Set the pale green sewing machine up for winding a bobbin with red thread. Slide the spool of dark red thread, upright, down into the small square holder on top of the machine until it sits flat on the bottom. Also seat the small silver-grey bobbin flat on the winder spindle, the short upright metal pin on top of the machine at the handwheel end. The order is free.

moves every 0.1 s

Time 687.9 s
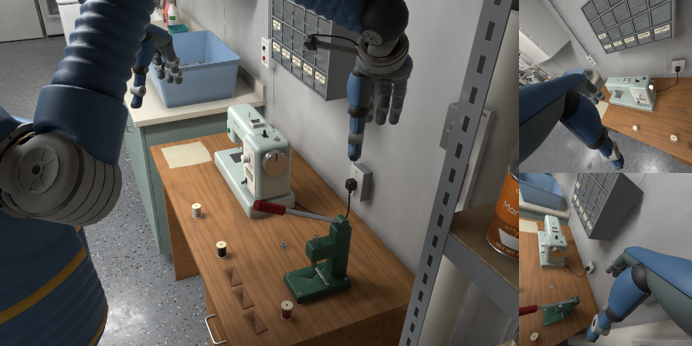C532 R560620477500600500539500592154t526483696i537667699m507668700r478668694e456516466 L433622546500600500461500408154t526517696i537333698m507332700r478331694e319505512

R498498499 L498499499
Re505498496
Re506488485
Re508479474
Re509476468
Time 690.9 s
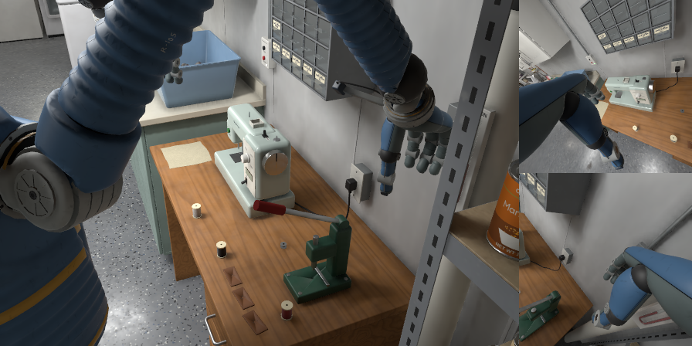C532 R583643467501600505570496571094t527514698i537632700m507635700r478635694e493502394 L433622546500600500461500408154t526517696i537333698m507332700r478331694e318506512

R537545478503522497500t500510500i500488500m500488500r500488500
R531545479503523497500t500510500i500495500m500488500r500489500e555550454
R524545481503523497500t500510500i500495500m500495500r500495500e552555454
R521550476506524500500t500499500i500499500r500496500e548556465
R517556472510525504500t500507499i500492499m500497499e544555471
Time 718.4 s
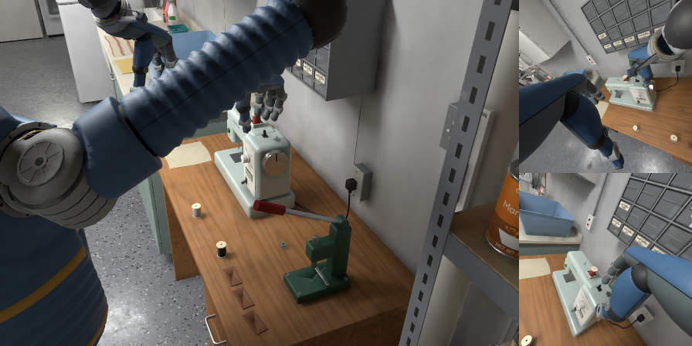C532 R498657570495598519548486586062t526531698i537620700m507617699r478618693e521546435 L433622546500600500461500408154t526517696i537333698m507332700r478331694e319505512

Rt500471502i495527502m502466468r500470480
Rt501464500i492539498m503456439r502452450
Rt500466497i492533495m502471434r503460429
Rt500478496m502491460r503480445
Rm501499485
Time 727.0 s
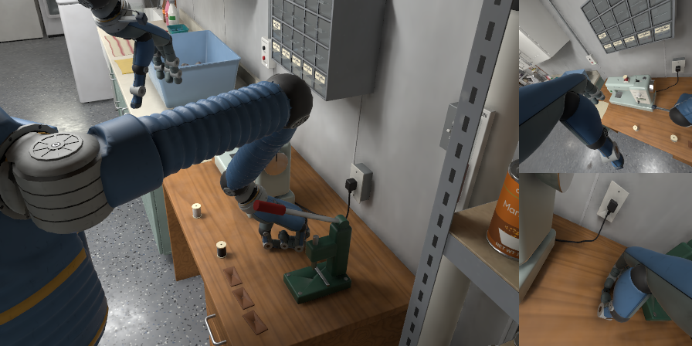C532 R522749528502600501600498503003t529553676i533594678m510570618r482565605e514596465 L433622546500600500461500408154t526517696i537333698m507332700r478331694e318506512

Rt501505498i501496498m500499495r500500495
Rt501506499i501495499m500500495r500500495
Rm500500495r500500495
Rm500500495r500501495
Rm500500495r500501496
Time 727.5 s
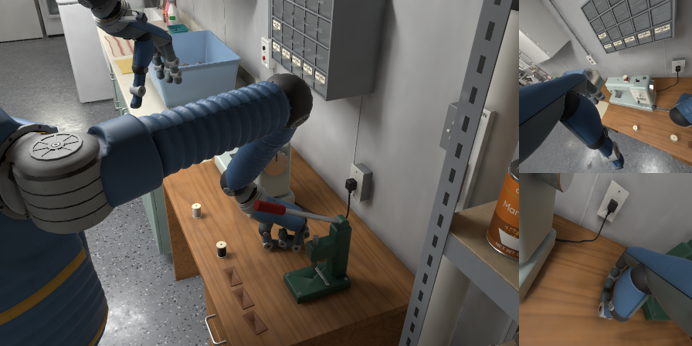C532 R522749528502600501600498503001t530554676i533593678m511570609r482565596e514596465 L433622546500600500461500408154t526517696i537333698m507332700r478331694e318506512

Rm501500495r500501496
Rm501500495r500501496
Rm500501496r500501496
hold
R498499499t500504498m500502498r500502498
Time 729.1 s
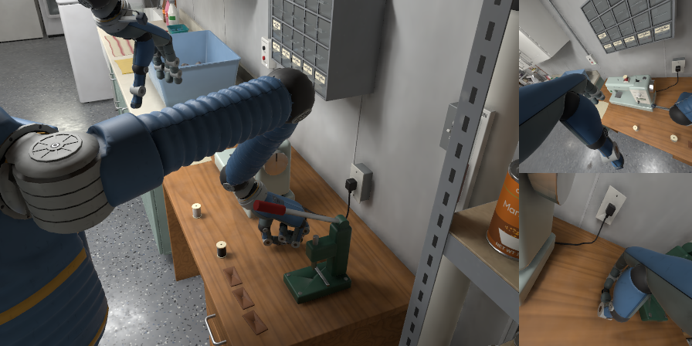C532 R522746528502600500600498503003t529554676i533593678m511571604r482568593e515593464 L433622546500600500461500408154t526517696i537333698m507332700r478331694e318506512

R499497499
hold
R499492500e501502499
R498483500e502497498
R497470505500499500500e502486497
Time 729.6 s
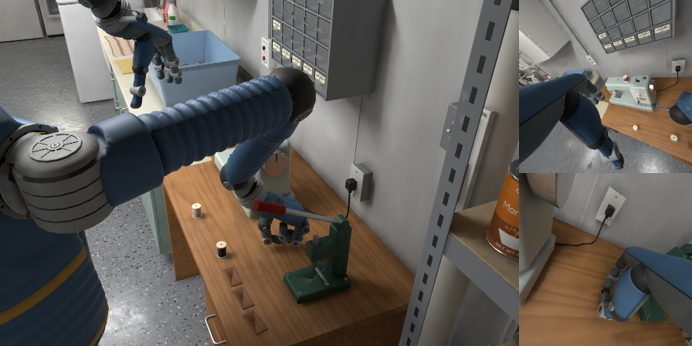C532 R522744528502600500600498503003t530554676i533593678m511571605r482568593e515592463 L433622546500600500461500408154t526517696i537333698m507332700r478331694e318506512

R495458511500498500500e500476498
R493449519500496500500e498472499
R491443524499495500500e496470500
R490440528499494499500e494467500
R490439529499494499500e492469502
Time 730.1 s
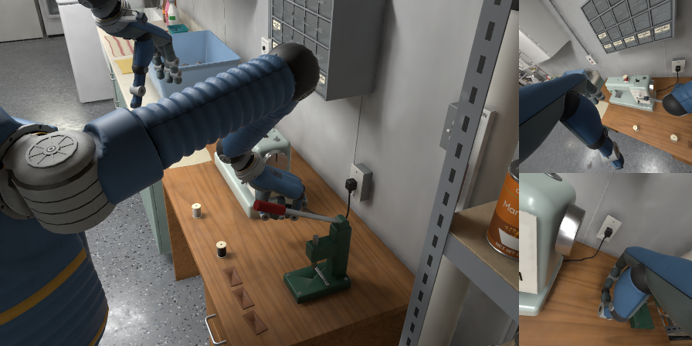C532 R519723536503600501600497509003t530554676i533593678m511571605r482568593e516578461 L433622546500600500461500408154t526517696i537333698m507332700r478331694e318506512

R490439529499494499500e491470502
R490439530499495500500e491471501
R490439529500495500500e490473501
R489439529500495500500e490475501
R490440530500494499500e489477502
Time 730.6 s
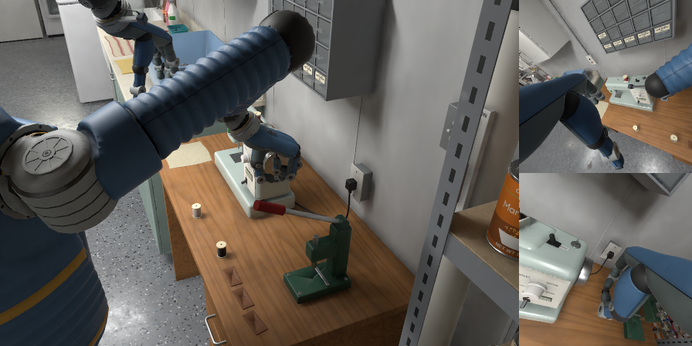C532 R516697549503600501598497517003t530554676i533593678m511571605r482568593e512563460 L433622546499600500461500408154t526517696i537333698m507332700r478331694e318506512

R492443533500493499500e487480505
R496449541500493499500e485487510
R500458548500494499500e482497518
R503468551e480507524
R505479548501497499500e481513525
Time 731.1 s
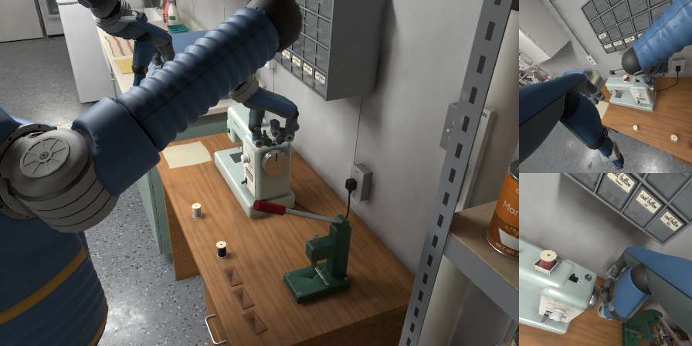C532 R515676567504600499596497526003t530554676i533593678m511571605r482568593e506557464 L433622546500600500461500408154t526517696i537333698m507332700r478331694e318506512

R505487539
R504492527503497499500
R502497516
R501501509
R501505505
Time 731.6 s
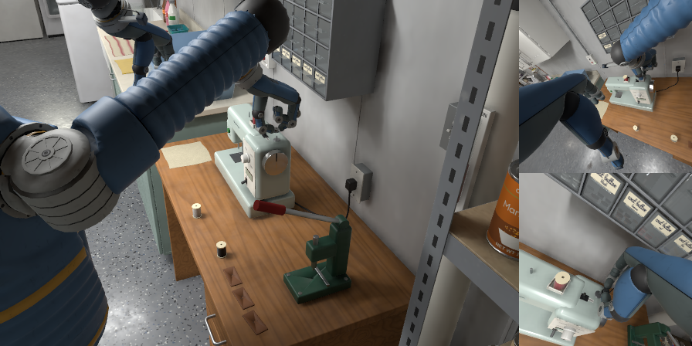C532 R517674580503600500596497529003t530554676i533593678m511571605r482568593e501560469 L433622546500600500461500408154t526517696i537333698m507332700r478331694e318506511

R500508502
R499507501
R498504500
hold
hold
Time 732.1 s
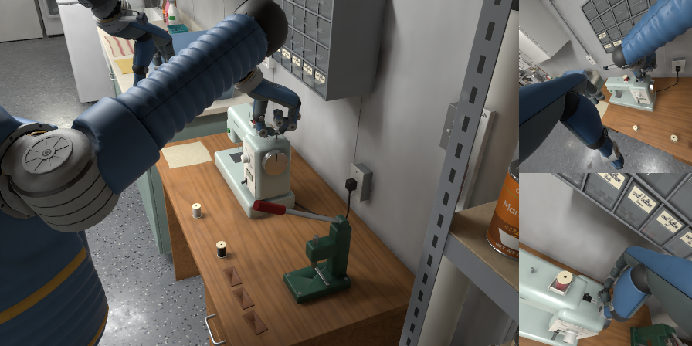C532 R517677581504600501596496529003t530554676i533593678m511571605r482568593e501561470 L433622547500600500461500408154t526517696i537333698m507332700r478331694e318506511

hold
hold
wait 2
R499498498
hold
hold
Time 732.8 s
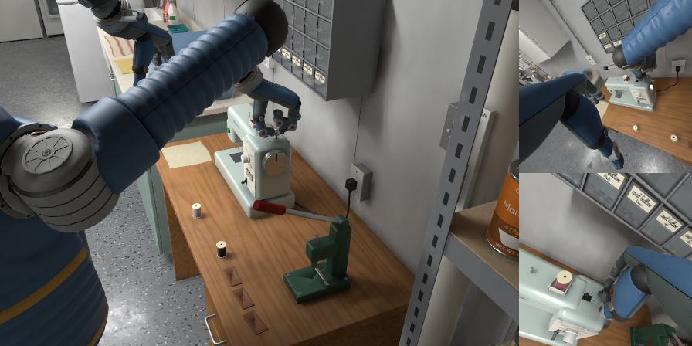C532 R517677581504600501596496529003t530554676i533593678m511571605r482568593e501561470 L433622546500600500461500408154t526517696i537333698m507332700r478331694e318506511

hold
hold
R498500499
hold
R498500499t500502500i501497499m500500501r500500501
hold
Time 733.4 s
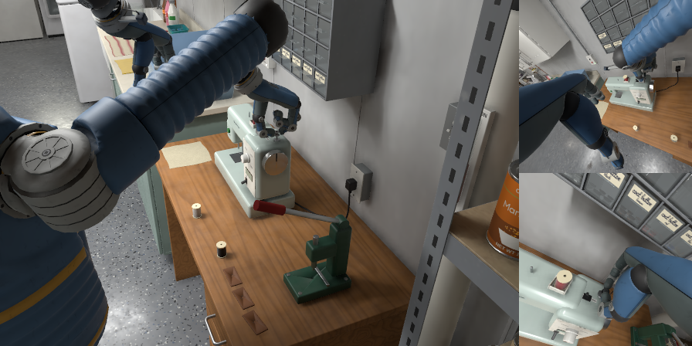C532 R517677581504600501596496529003t529554676i533593678m511571605r482568593e501561470 L433622546500600500461500408154t526517696i537333698m507332700r478331694e318506511

hold
R499499499
hold
R499500500
R498500500
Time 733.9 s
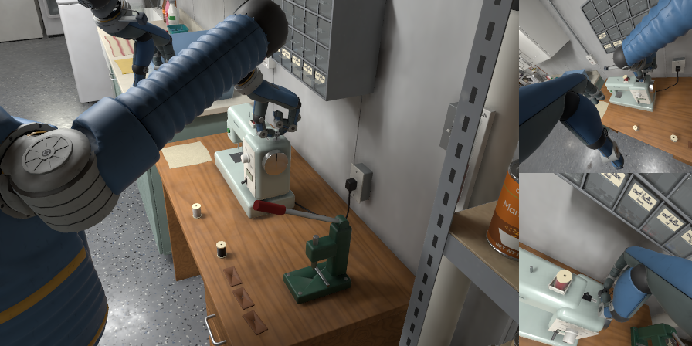C532 R517678581504600501596496529003t529553676i533593678m511571605r482568593e501562470 L433622546500600500461500408154t526517696i537333698m507332700r478331694e318506511

R498500499
R498500499
hold
hold
hold
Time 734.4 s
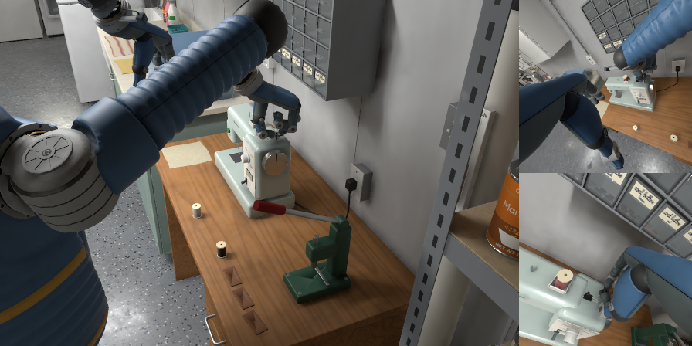C532 R517678581504600501596496529003t529553676i533593678m511571605r482568593e501562471 L433622546500600500461500408154t526517696i537333698m507332700r478331694e318506511

R499501499
R499504499
R499507499e498515507
R498506499e498514507
R498504499e499514506
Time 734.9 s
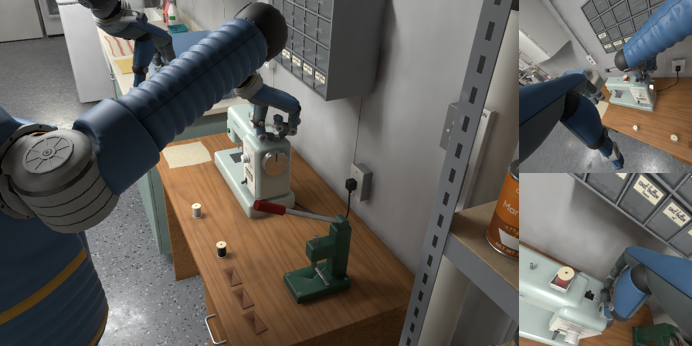C532 R517681581504600501596496529003t529553676i533593678m511571605r482568593e501564471 L433622546500600500461500408154t526517696i537333698m507332700r478331694e318506511

hold
hold
hold
hold
Ri500498499
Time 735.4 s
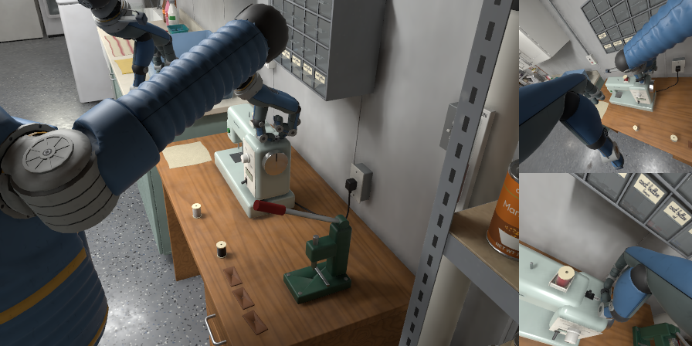C532 R517681581504600501596496529003t529553676i533593678m511571605r482568593e501565471 L433622546500600500461500408154t526517696i537333698m507332700r478331694e318506511

Rt500499500i500499500
Rt500498500i500502500
Rt500497500i500503500
Rt500496500i500504500
Ri499505500m500500501r500500501
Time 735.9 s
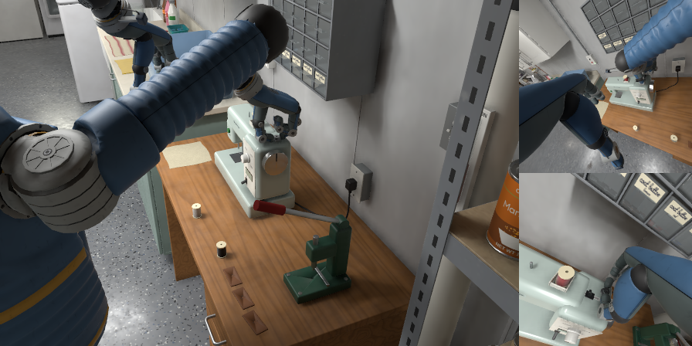C532 R517682581504600501596496529009t529549676i533597678m511571605r482568594e501565471 L433622546500600500461500408154t526517696i537333698m507332700r478331694e318506511

Rt500499500m500499505r500499504
Rr500498505
Ri500501500m500499507r500498507
Rm500500507r500499507
R499492499t500498500i499504501m499500507r500499506
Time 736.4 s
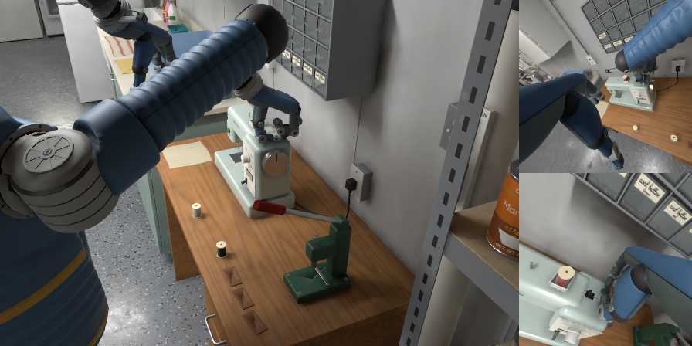C532 R517682581504600501596496529010t529549676i532600678m511570615r482565603e501565471 L433622546500600500461500408154t526517696i537333698m507332700r478331694e318506511

R498483499t501498500m499501505
R497474493t501493500i499508500r500500502
R495471483t500488505i497514508
R492474468t497487509i498509507r500500501e510482483
R489479455t497492508i498505506e516481475
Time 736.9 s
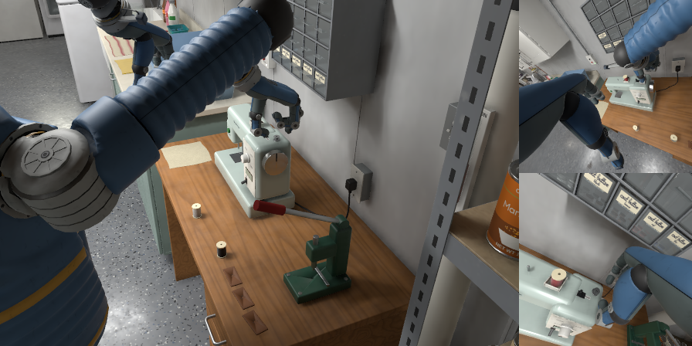C532 R516672575505600502596495529032t528535683i529615686m510570619r482565606e503557466 L433622546500600500461500408154t526517696i537333698m507332700r478331694e318506511

R486482445t498495505i499503503e518479470
R486483439t499498502e519481468
R486483440t500499501e517482468
R487485444e515486471
R489488454t501500500e510489477
